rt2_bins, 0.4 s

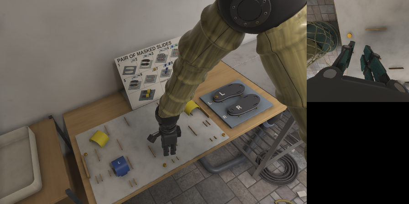R 573 -302 84, 0 -1 -100, 55 -83 1, 28. Base. Camera 392 133 853, 33 -62 -71, -91 -41 -7

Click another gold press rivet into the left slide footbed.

0 137 165 111 129 128 127 191 128 128 128
